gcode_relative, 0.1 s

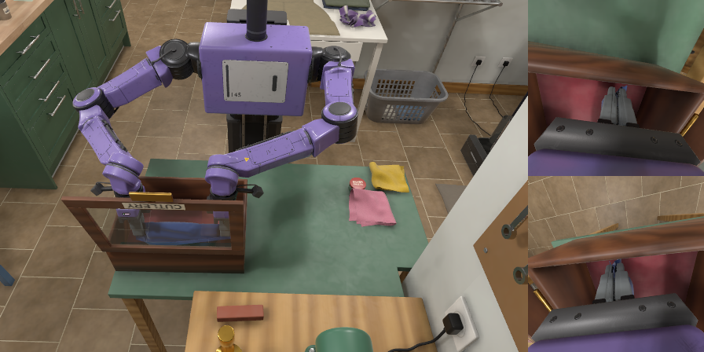R 547 -307 67, 15 1 -99, -99 -1 -15, 6. L 543 -68 68, 15 1 -99, 99 1 15, 6. Base. Camera 1131 8 931, -68 2 -73, -1 100 4

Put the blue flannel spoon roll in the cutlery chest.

T1 G91 G1 X0.7 Y0.0 Z-2.3 A0.0 B0.0 C0.0 S3.7
T2 G91 G1 X0.9 Y0.5 Z-2.0 A0.0 B-0.2 C0.0 S2.3
